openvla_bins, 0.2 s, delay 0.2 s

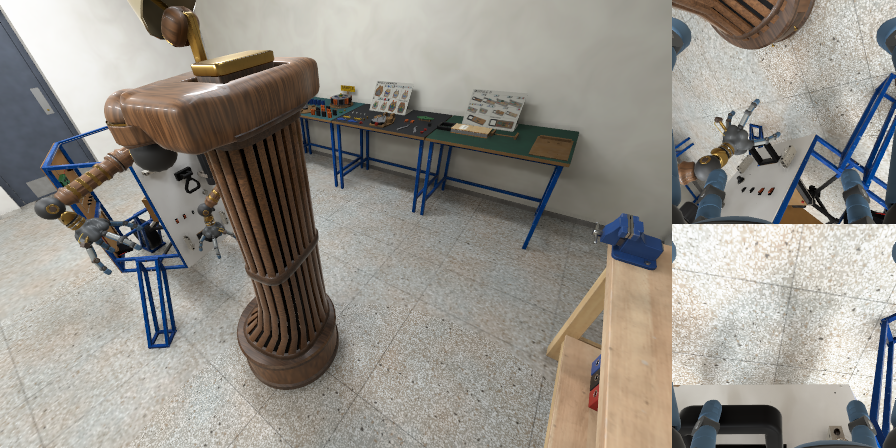R -762 139 1868, 7 79 61, -96 23 -18, 195, tips 0 -119 173, 119 0 173, 0 119 174, -118 0 174. L -921 106 1234, 43 58 69, -21 81 -54, 195, tips 0 110 179, 110 0 179, 0 -110 179, -110 0 179. Base. Camera 1759, -7 -79 -61

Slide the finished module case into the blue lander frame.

128 128 128 128 128 128 255 128 128 128 128 128 128 128 128 128 126 129 127 128 128 128 128 128 128 255 128 128 128 128 128 128 128 128 128 128 128 128 128 128 128
